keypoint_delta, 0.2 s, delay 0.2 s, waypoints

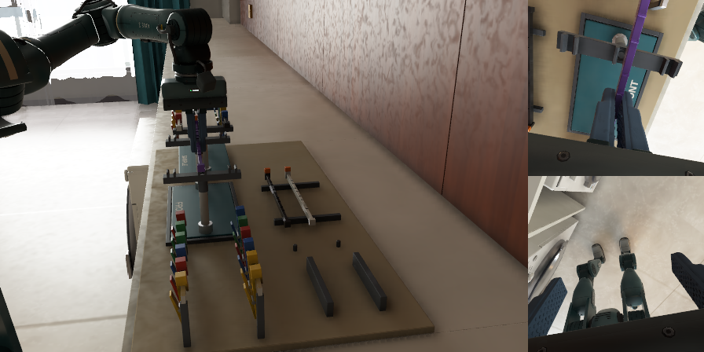R -362 223 325, 0 100 0, -58 0 -82, 110. L -126 299 902, 0 100 1, -99 1 -15, 5. Base. Camera 481, -1 37 93, 100 2 0

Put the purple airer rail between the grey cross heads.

L494509562505500499496500498 B500500500
